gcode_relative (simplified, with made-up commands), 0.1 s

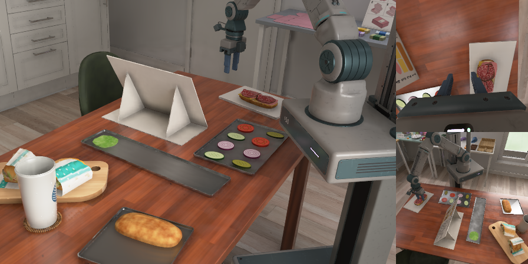R 215 -547 160, 1 0 -100, -78 -63 -1, 43. Base. Camera 700 1059 717, -20 -87 -45, -98 20 5

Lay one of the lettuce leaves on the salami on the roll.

G91 G1 X18.3 Y9.9 Z11.7 A-0.2 B0.0 C-3.1 S41.0
